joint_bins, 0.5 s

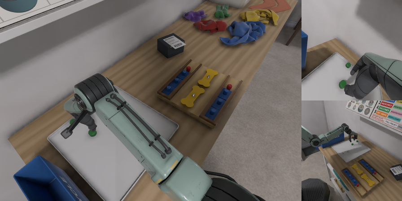R joints -3 26 80 4 -69 -7, 748 71 76, 0 0 -100, 99 17 0, 22, tips 20 28 148, 20 85 150, 8 52 90, -13 49 80. Torso joints 664. Base. Camera 362 101 573, 47 -42 -78, -69 -72 -3

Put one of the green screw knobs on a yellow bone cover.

127 126 106 127 151 127 49 128 128 128 128 128 128 128 128 128 128 128 128 128 128 128 128
